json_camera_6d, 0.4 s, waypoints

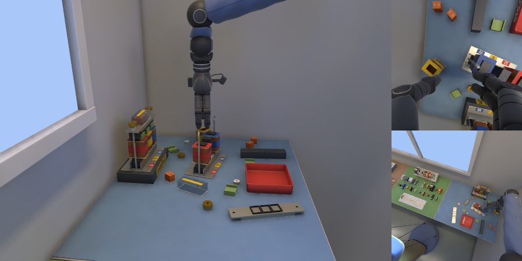R 26 -44 1136, 3 92 40, -2 40 -92, 68, tips 0 -46 177, 15 44 178, -15 44 178. Base. Camera 1322, -1 -94 -34
{"arm": {"position": [0.026, -0.044, 1.136], "rotation": [0.999, -0.019, -0.027, -0.017, 0.396, -0.918], "gripper": 0.068, "thumb": [0.000, -0.046, 0.177], "index": [0.015, 0.044, 0.178], "middle": [-0.015, 0.044, 0.178]}, "base": [0.000, 0.000, 0.000]}

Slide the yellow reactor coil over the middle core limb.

{"arm": {"position": [0.029, -0.041, 1.205], "rotation": [0.877, 0.176, -0.447, -0.479, 0.383, -0.790], "gripper": 0.068, "thumb": [0.000, -0.046, 0.177], "index": [0.015, 0.045, 0.178], "middle": [-0.015, 0.045, 0.178]}, "base": [0.000, 0.000, 0.000]}
